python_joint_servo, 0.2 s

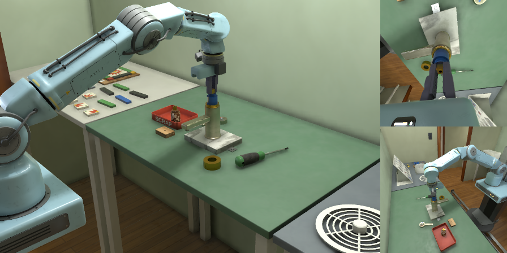R joints 7 62 27 50 -49 87 80, 746 42 187, -1 1 -100, 100 -1 -1, 11. Torso joints 587. Base. Camera -192 -950 680, 59 70 -42, 75 -66 -4
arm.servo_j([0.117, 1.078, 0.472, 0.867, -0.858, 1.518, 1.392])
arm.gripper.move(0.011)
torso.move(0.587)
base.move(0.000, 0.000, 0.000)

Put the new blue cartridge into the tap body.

arm.servo_j([0.116, 1.090, 0.470, 0.870, -0.855, 1.501, 1.399])
arm.gripper.move(0.000)
